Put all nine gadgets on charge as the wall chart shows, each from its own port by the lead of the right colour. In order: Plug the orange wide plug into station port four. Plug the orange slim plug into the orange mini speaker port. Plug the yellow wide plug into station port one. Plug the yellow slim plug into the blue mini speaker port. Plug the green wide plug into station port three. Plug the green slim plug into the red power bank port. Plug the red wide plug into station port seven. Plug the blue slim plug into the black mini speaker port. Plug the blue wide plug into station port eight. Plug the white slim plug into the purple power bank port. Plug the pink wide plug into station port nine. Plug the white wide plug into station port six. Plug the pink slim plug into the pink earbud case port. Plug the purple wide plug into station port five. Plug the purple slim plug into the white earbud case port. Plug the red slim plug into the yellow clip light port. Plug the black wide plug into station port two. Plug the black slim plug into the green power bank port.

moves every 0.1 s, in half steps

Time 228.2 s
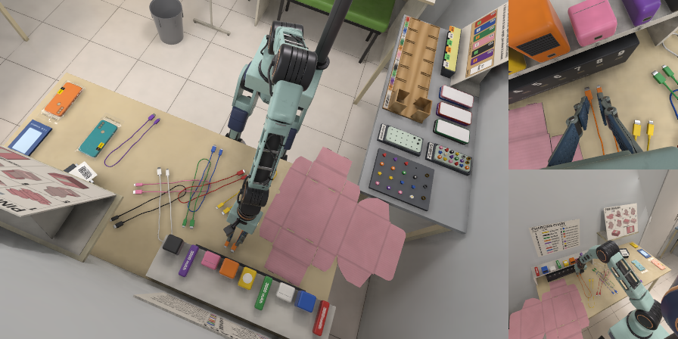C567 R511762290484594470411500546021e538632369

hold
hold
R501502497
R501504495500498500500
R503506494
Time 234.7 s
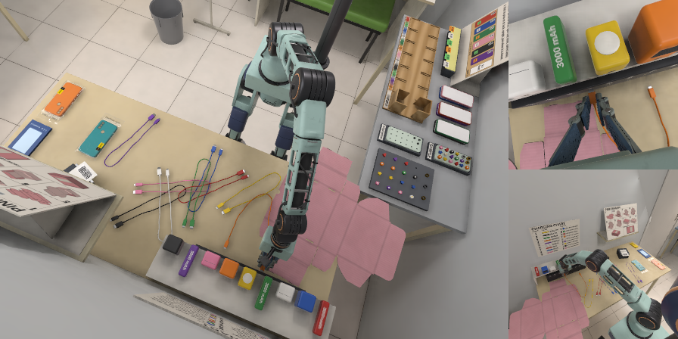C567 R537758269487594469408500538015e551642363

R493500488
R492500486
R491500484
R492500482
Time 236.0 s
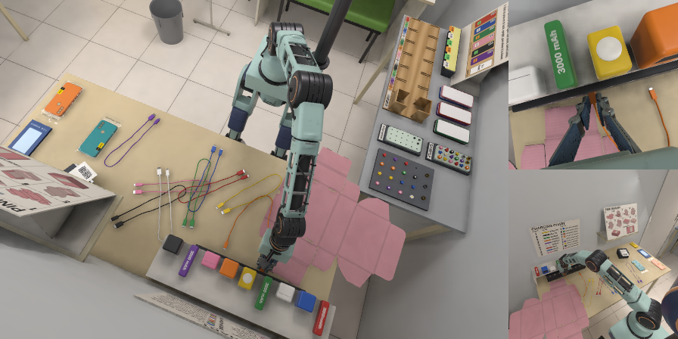C567 R537758267487594469408500538015e550644362

hold
hold
hold
R500500500500500500514
R500500500500500500507
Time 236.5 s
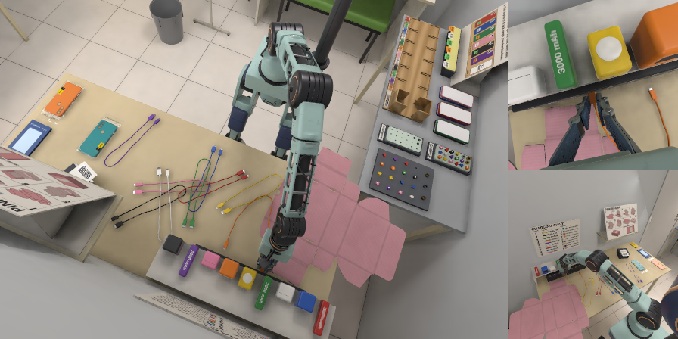C567 R537758267487594469408500538017e551643362

hold
hold
hold
R501492506
R506480515
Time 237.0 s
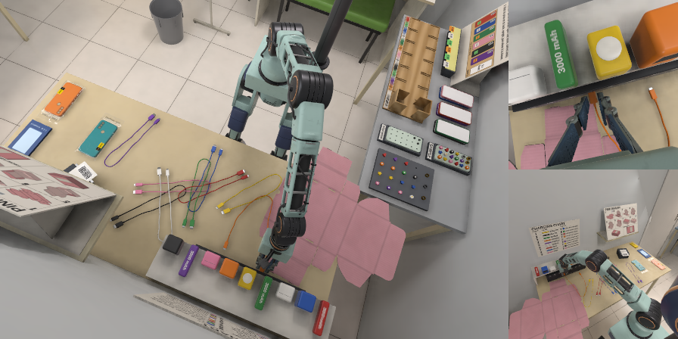C567 R537758268487594469408500538022e551643362

R503474521498500501500
R495476524
R464478534
R427476554
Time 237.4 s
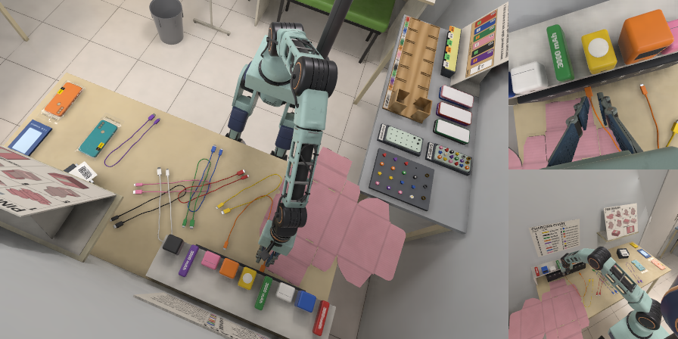C567 R534752273487594468408500538022e550635366

R396484565500498500500
R386496563
R397524553500498500500
R418548538500496500500
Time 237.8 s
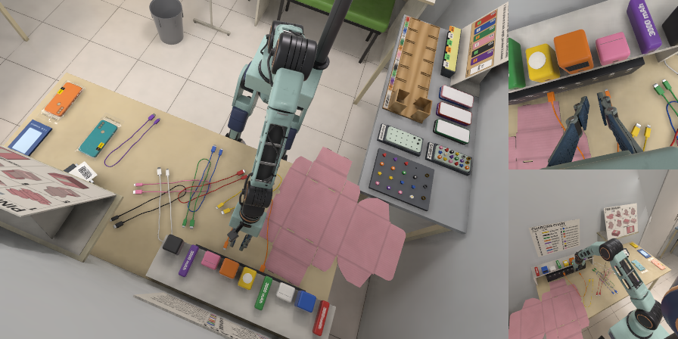C567 R511752286487593467407500537022e535627372

R448556526
R478548510
R495532503
R499518498
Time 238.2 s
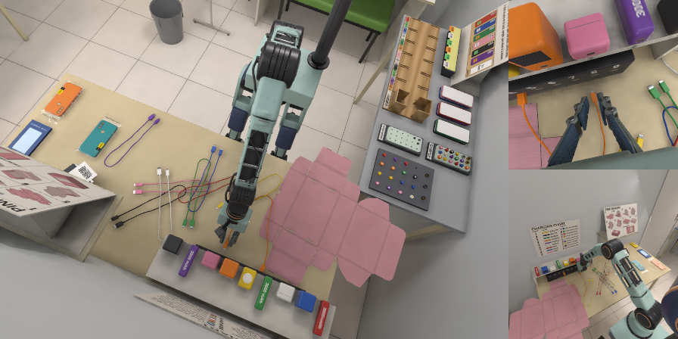C567 R505762289488594467407500536022e529632370

R499508498
hold
hold
hold
R500502500
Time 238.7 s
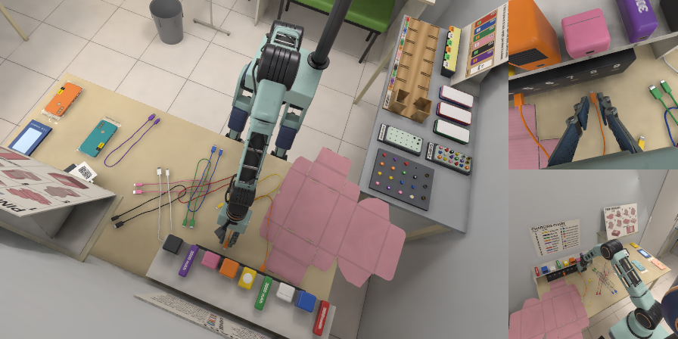C567 R504763289487594467407500536022e529633369

R500506500501498502500
R500510500
R500510500502498499500
R500510500502496499500
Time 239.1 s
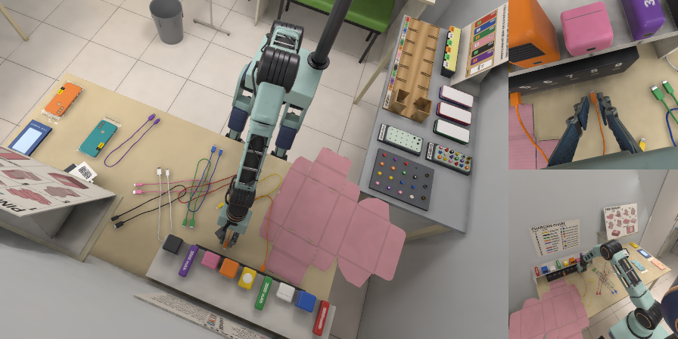C567 R504765289488594468406500534022e529634369

R500510500
R502510499500496500500
R502508499
R500508500
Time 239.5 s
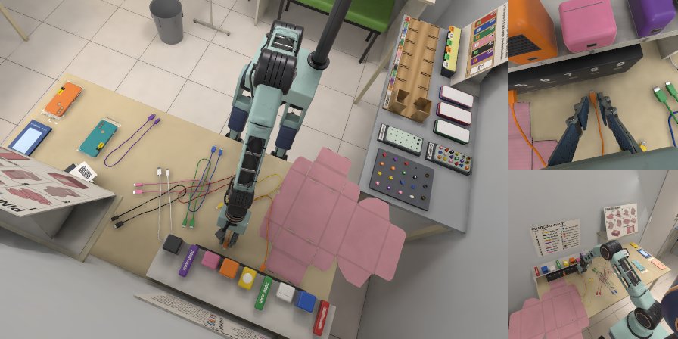C567 R504767289488594468405499532022e528636368

R500510500
R500512500
R500512500
R500510500
